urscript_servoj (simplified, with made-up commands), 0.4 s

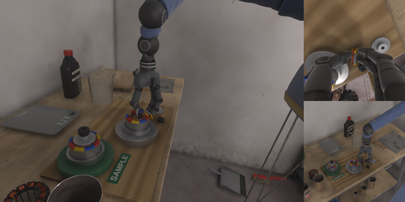R joints 105 24 -119 112 -63 6 -55, 667 -49 42, -3 2 -100, -62 -79 0, 15, tips 0 -19 176, 15 19 178, -15 19 178. Torso joints 760. Camera 494 572 399, 21 -88 -43, -96 -27 7
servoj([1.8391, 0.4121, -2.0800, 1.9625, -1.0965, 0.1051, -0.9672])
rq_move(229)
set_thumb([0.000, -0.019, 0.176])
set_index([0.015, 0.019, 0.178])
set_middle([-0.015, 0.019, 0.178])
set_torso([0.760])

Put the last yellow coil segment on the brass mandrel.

servoj([1.8517, 0.4144, -2.0786, 1.9672, -1.0987, 0.1160, -0.9646])
rq_move(254)
set_thumb([0.000, -0.011, 0.173])
set_index([0.015, 0.011, 0.175])
set_middle([-0.015, 0.011, 0.175])
set_torso([0.761])
